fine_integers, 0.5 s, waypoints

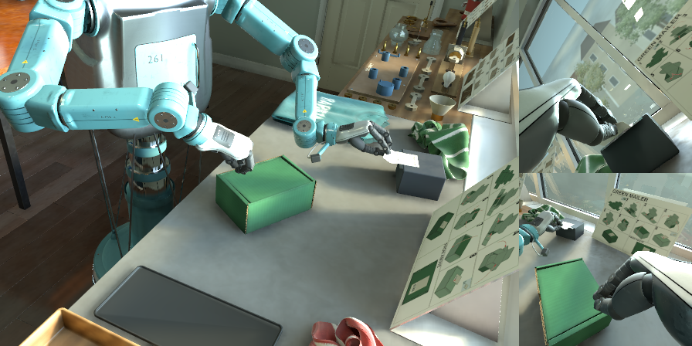R 547 -123 165, -24 44 -87, 88 47 0, 0, tips 14 39 124, 21 48 125, 4 49 125. L 669 311 95, 76 44 -47, -41 -24 -88, 0, tips 15 -40 124, 21 -51 125, 4 -52 124. Base. Camera 1118 -706 688, -55 63 -55, 72 69 8
54699,-12340,16533,-13684,-22896,-3684,0,1362,3906,12364,2143,4801,12482,379,4935,12510,66950,31082,9453,-18446,10583,-6348,0,1550,-4039,12357,2096,-5067,12517,384,-5191,12449,0,0,0

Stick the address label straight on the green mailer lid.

54769,-12301,16491,-13690,-22895,-3672,0,1392,4183,12264,2178,5071,12473,378,4936,12512,63278,25378,15501,-18059,11467,-6869,0,1633,-4790,12092,2063,-4377,12267,387,-4886,12296,9,3,0
